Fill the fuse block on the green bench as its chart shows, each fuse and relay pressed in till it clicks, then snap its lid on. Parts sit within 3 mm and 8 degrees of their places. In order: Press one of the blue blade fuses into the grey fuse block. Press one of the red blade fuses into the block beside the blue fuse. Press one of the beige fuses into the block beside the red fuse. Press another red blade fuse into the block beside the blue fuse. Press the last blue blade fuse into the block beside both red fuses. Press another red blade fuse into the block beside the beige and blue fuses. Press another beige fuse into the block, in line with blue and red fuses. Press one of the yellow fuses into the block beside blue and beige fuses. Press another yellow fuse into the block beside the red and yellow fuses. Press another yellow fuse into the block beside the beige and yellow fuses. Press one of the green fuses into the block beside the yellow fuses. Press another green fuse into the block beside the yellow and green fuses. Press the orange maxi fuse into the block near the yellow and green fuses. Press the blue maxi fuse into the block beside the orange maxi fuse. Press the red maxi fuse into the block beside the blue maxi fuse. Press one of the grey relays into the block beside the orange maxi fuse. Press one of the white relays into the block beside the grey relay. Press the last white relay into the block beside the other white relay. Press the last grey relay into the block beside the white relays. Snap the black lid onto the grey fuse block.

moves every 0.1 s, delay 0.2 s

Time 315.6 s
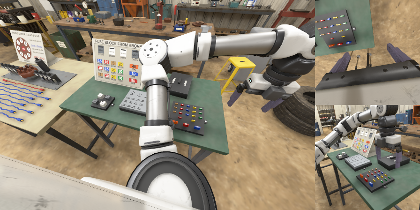C550 R582577315500600500597500477110e496538332

hold
B500502500
B500508499
B501516497
B502524496
B502530495
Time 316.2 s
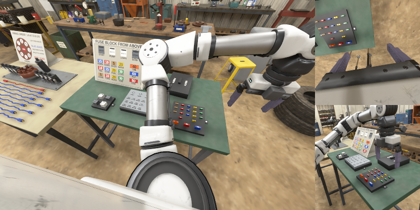C550 R582577315500600500597500477110e496538332

B502535494
B502538494
B502539494
B502538494
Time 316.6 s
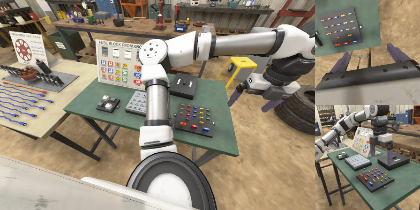C550 R582577315500600500597500477110e495538332

B502535494
B502532494
B501527495
B501520497
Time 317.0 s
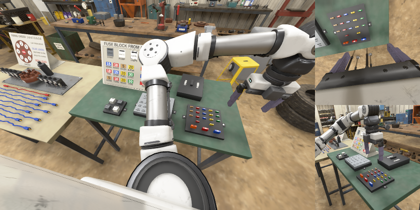C550 R582577315500600500597500477110e496538332

B501512498
hold
hold
hold
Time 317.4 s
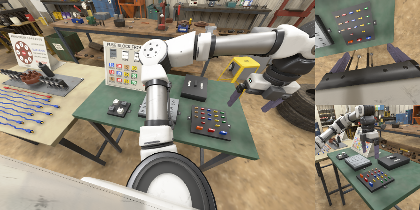C550 R582577314500600500597500477110e496538332

hold
hold
R498500502500492500460
R495501504500484500460
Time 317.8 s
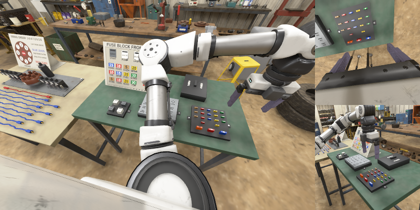C550 R582577315500600500597500477110e496538332

R492501507500481500460
R490502509500481500460
R489505511500481500460
R488507511500481500460
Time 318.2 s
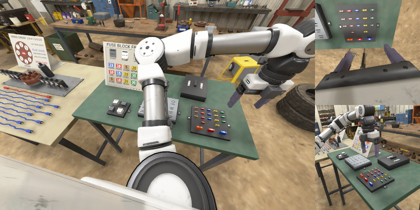C550 R579577317500600500600500503079e491536331

R488508511500481500460
R489509511500482500466
R490511510500482500500e489511503
R491513509500481500500e491516505
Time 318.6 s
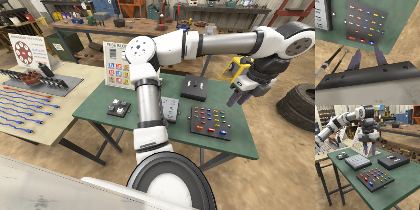C550 R574581322500600500595500531026e485536330

R491514508500481500500e490510502
R492515508500481500500
R493515507500481500500
R493516506500481500500
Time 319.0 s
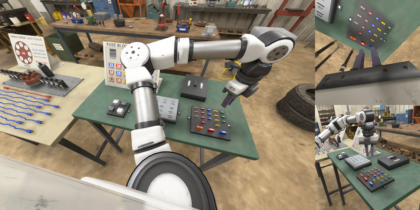C550 R570587326500600500583500556021e481540331

R494516506500482500500
R494516506500482500500
R495516505500481500500e494507501
R495516505500481500500e495517505
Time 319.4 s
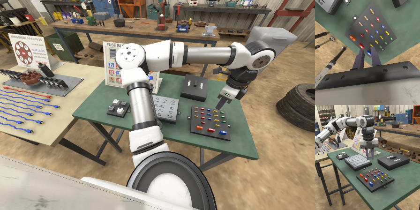C550 R567594328500600500564500577021e477540330

R496515504500481500500e496514504
R496513503500481500500e497506501
R497509502500481500500
R498506501500483500500
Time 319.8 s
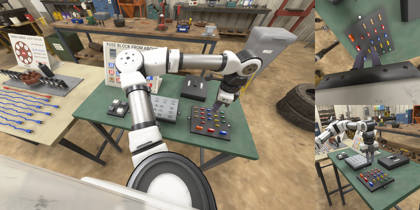C550 R565600330500600500539500592021e475545331

R500503501501490500500
R500501500
R500500500500500500500
hold
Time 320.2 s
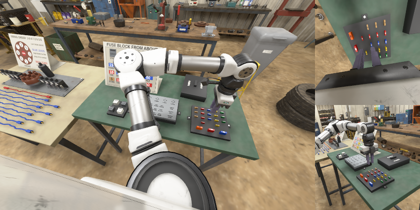C550 R565602331500600500524500597021e475544331

R501501501
R507509508
R514519516
R518529520
